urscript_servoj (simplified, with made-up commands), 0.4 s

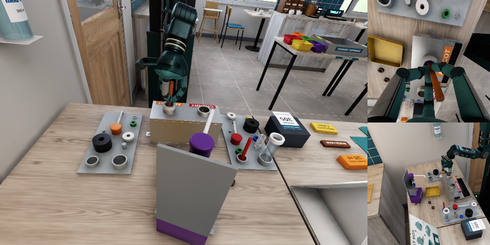R joints 0 -9 127 -17 -84 -157, 364 -29 172, -5 0 -100, -90 44 5, 4, tips 0 -5 149, 14 8 152, -9 5 152. Torso joints 802. Base. Camera 899 -80 505, -77 15 -62, 12 99 10
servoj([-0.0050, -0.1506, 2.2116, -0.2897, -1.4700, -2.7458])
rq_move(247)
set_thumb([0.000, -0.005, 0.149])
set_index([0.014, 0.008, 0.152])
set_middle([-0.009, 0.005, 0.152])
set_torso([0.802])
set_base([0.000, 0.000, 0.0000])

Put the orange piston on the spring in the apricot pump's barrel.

servoj([-0.0009, -0.1560, 2.1907, -0.2889, -1.4389, -2.7410])
rq_move(255)
set_thumb([0.000, -0.002, 0.148])
set_index([-0.004, 0.001, 0.144])
set_middle([0.005, -0.002, 0.143])
set_base([0.000, 0.000, 0.0002])
